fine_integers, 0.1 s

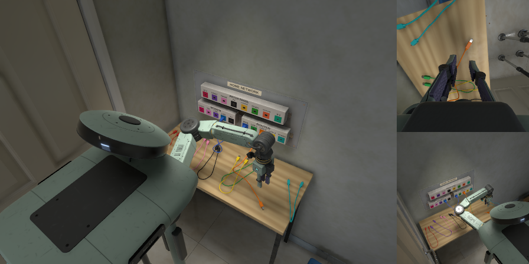R 589 -239 155, 4 -6 -100, -97 23 -5, 27. Base. Camera -167 -499 1123, 59 48 -65, 59 -81 -6
58919,-23904,15518,19428,-24563,1070,2712,0,0,0

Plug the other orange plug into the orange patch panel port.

58048,-24513,12518,15259,-26535,834,2714,4,0,0
